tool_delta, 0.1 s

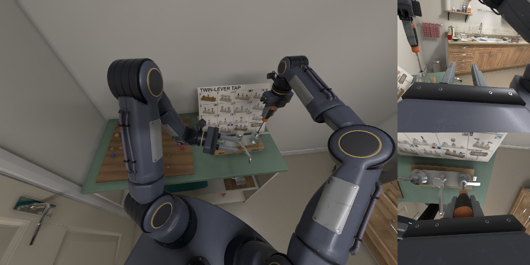R 322 465 476, 1 100 0, 96 -1 26, 29. L 146 485 318, 98 5 -21, -21 0 -98, 36. Base. Head 25 52. Camera 1584, 0 79 62, 100 0 0

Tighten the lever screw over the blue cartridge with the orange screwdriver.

R500499502500501555472 L500500500500500500500 B500500500
